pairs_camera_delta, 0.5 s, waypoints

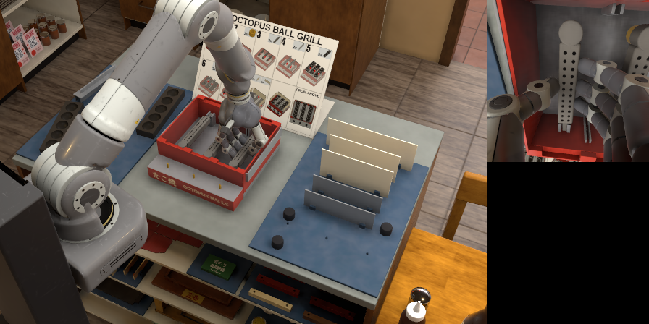R 3 -41 1751, 8 72 69, -88 -28 39, 19, tips 0 -22 175, 30 20 178, 0 20 178, -30 20 178. Base. Camera 2146, -1 -70 -72

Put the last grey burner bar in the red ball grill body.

position x=+0 y=+0 z=+0 rotation rx=+0.0 ry=+0.0 rz=+0.0 grip=+6 thumb thumb_x=+0 thumb_y=-4 thumb_z=+0 index index_x=+0 index_y=+4 index_z=+0 middle middle_x=+0 middle_y=+4 middle_z=+0 ring ring_x=+0 ring_y=+4 ring_z=+0 | base forward=+0 left=+0 turn_left=+0.0
